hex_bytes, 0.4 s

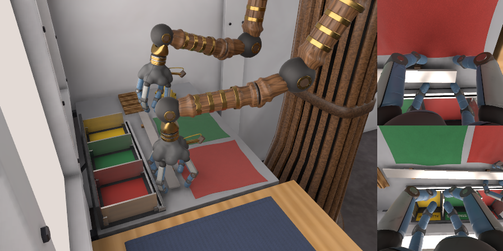R -163 627 1119, -21 97 -11, -39 -18 -90, 31, tips 0 -25 179, 25 0 179, 0 26 179, -26 0 179. L -72 776 858, 0 100 0, 90 0 -44, 92, tips 0 56 178, 56 0 178, 0 -56 179, -55 0 179. Base. Camera 794, -1 54 84, 100 2 0

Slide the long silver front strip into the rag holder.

800800800800800800D7980080080080080080080080080080080080080B8138028008008007EF8008008008008008008008008007F28007FF800800800
